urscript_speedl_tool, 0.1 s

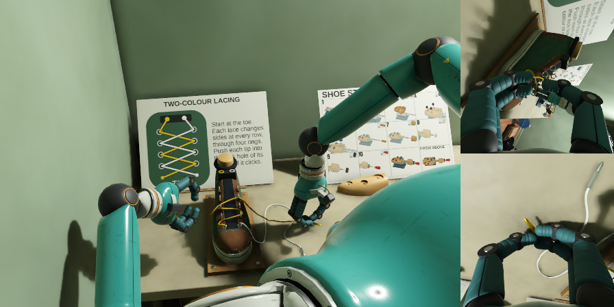R 178 599 798, 0 100 1, -89 0 -45, 0, tips 0 -8 129, 12 5 131, -12 2 131. L -105 484 735, 50 50 71, 23 -86 45, 12, tips 0 15 130, 12 -14 131, -12 -14 130. Base. Camera 613, -2 44 90, 100 5 0

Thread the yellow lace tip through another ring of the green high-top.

speedl(in_tool([-0.001, -0.001, -0.025, 0.00, 0.00, 0.00]), a=5) # right
rq_move(255) # right
set_thumb([0.000, 0.000, 0.000]) # right
set_index([0.000, 0.000, 0.000]) # right
set_middle([0.000, 0.000, 0.000]) # right
speedl(in_tool([0.000, 0.000, 0.000, 0.00, 0.00, 0.00]), a=5) # left
rq_move(230) # left
set_thumb([0.000, 0.000, 0.000]) # left
set_index([0.000, 0.000, 0.000]) # left
set_middle([0.000, 0.000, 0.000]) # left
set_base([0.000, 0.000, 0.00])
